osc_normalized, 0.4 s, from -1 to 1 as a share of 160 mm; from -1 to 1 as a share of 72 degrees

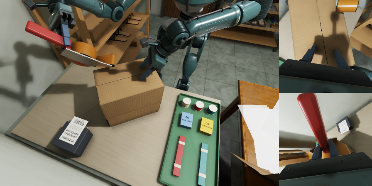R 691 -352 382, 70 48 -53, 3 -76 -64, 22. L 592 -89 246, 18 -50 -85, -94 -33 0, 61. Base. Camera 1000 55 682, -54 -22 -81, -36 93 -1

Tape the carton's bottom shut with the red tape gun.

[0.307, 0.227, 0.223, -0.302, -0.371, 0.273, 1.00, 0.000, 0.000, 0.000, 0.000, 0.000, 0.000, -0.11, 0.000, 0.000, 0.000]
